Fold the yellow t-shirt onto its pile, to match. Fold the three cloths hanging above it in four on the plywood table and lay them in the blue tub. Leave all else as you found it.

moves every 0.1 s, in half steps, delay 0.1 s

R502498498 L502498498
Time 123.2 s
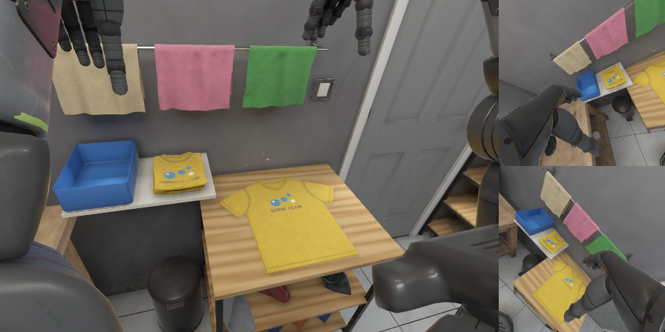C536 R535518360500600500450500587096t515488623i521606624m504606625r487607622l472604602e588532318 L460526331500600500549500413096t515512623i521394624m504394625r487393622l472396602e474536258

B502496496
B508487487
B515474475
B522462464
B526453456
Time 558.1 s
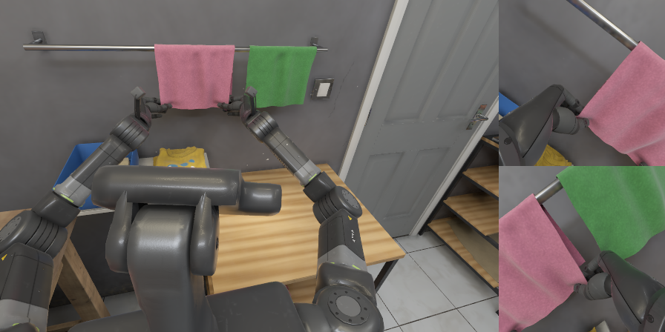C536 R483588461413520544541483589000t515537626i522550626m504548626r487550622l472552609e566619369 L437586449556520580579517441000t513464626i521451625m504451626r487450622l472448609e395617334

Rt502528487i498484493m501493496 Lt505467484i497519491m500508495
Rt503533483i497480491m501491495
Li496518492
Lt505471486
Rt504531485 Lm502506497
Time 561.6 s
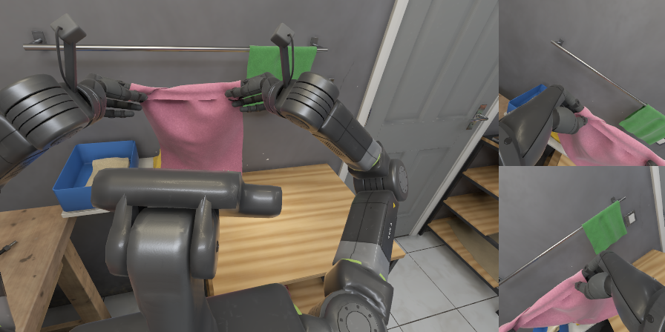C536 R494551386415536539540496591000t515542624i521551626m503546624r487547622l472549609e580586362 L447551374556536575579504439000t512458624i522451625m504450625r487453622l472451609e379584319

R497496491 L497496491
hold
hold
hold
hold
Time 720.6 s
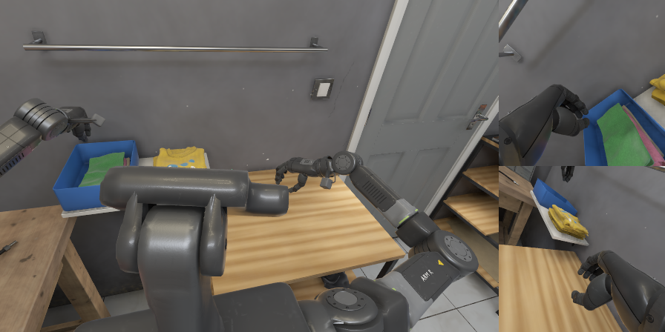C536 R540639417471594518419466548034t515522624i521572625m504572625r488572621l472574610e614618334 L383603420485591538522541411005t515463625i521444625m504444625r488443622l472441609e369593309

hold
R499494494500502500500t500496500i500504500m500504500r500504500l500504500 L506494489t500503500i500497500m500497500r500497500l500497500
R499492492t500491500i500509500m500509500r500510500l501508500 L512490478500500498500t500508500i500491500m500491500r500492500l500492500
R500488490500504500500t500486500i500514500m500514500r500513500l501514500 L518484467t500514500i500486500m500488500r500486500l499487500e489492480
R500486488500506500500t500483500i500517500m500516500r500515500l501513499 L522482459501502496500t500517500i500484500m500488500r500483500l498484500e489488480
R501486484500508500500t500482500i500515500m500517500r500516500l500512497 L526482456501502496500t500518500i500482500m500486500l501486500e488494477
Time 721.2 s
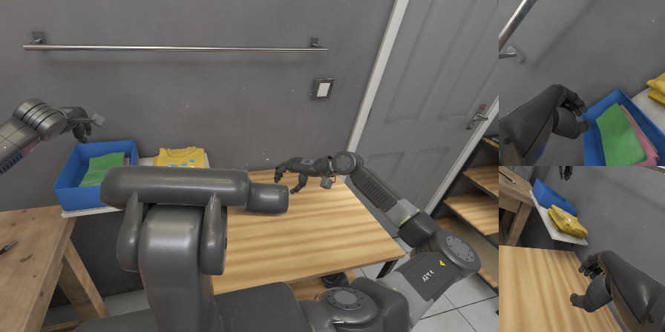C536 R540637415471594518420466550056t515511624i521583625m504583626r488583622l473587610e615617332 L386601416486591539522541411025t515473625i521433625m504434625r488432622l472431609e367591305

R501486484500508500500t500483500i500516500m500518500r500518500l500510496 L528484456501502496500t500518500i500482500m500485501r500486500l500482500e488496477
R499484486500506500500t500485499i500511500m500515500r500516500l499513494 L528486456t501518500i500482500m500483501r500485501l501485499e491496482
R499482486500506500500 L528486456501502496500t501518500i500483500m500481501r500484500l501486496e493494481
R499482484500508500500i500504499 L530488457t501517499i500483499m500479500r500482499l501487494
R499482484502508500500i500503499 L531492455t500514498i500487499m500482499r500483499
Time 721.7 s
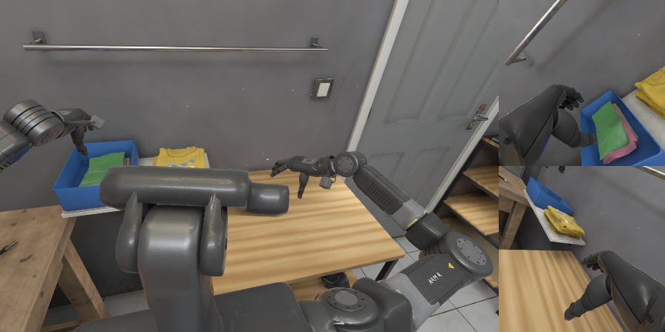C536 R540634412473594520424466555096t515489623i521603625m504606626r487606622l472603603e617614329 L394597405490591540522541412081t515502625i521404626m504408626r488409622l473407608e364590300

R499482484502506500500 L531494455l499491496
R499482484500506500500 L530496457r500494500l499494497
R497480483500508500500 L532498457
R495480483500508500500 L532498457
R495478483500508500500 L534498457
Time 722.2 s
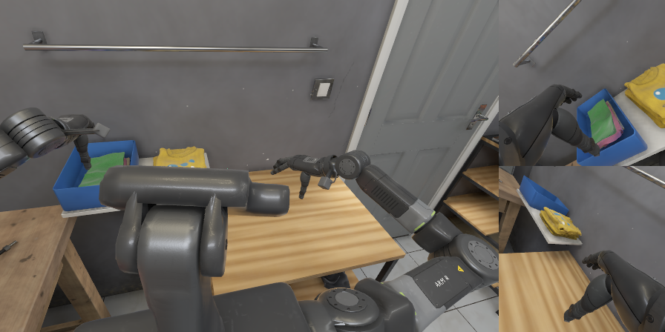C536 R540630409474594522427466560096t515488623i521605624m504606626r488606622l472604602e618612327 L401597395490591540522541412096t515512623i521396625m504394625r487393622l472396602e363590297

R493478482500508500500 L534498457e498490489
R493478482500508500500 L534498457e499488492
R491480480500508500500 L534498457e497490491
R491478480500508500500 L534496457
R491480480500506500500 L532500459
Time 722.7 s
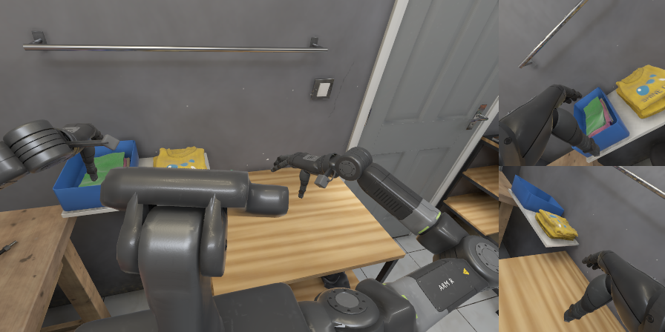C536 R538625404475594524432465565096t515488623i521605624m504606626r488606622l472604602e619610325 L410596384490591540522541412096t515512623i521396625m504394625r487393622l472396602e362588295

R493480484500506500500 L526500466
R494484489 L518498477
L510498488
hold
hold
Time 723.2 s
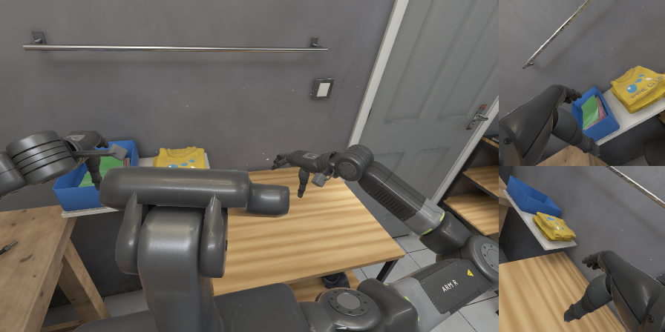C536 R537621401476594525435466568096t515488623i521605624m504606626r488606622l472604602e620609324 L416596377490591540522541412096t515512623i521396625m504394625r487393622l472396602e363586295

hold
hold
hold
R498500498 L500498500
hold
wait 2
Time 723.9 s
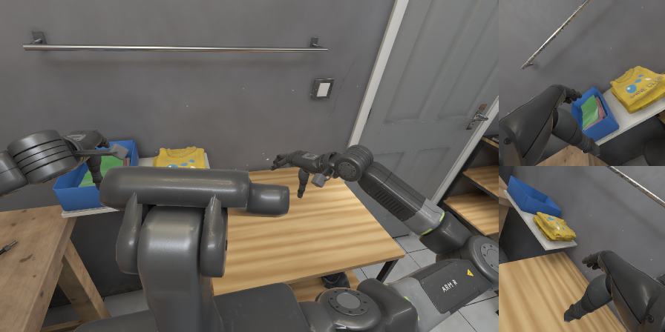C536 R537622401476594525435466568096t515488623i521605624m504606626r488606622l472604602e620609324 L417596377490591540522541411096t515512623i521396625m504394625r487393622l472396602e363586295

hold
hold
hold
hold
hold
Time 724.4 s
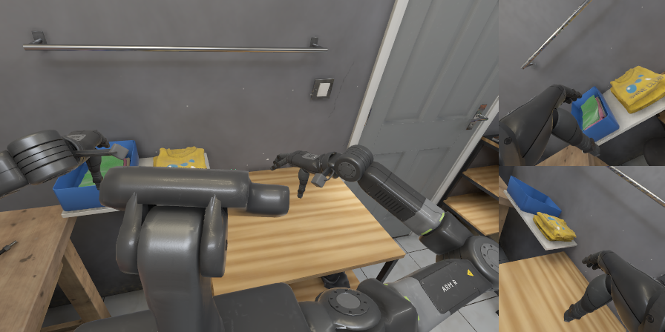C536 R537622401476594525435466568096t515488623i521605624m504606626r488606622l472604602e620609324 L417596377490591540522541411096t515512623i521396625m504394625r487393622l472396602e363586295

hold
hold
hold
hold
hold
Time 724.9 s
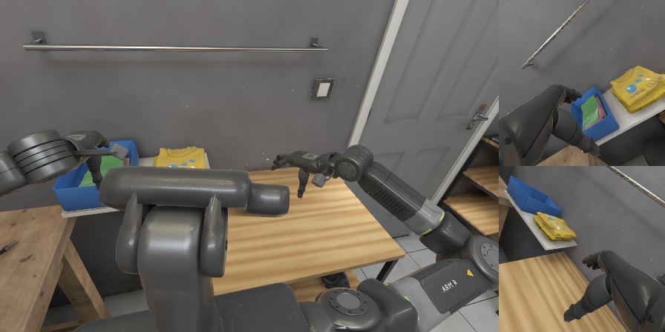C536 R537622401476594525435466568096t515488623i521605624m504606626r488606622l472604602e620609324 L417596377490591540522541411096t515512623i521396625m504394625r487393622l472396602e363586295

done
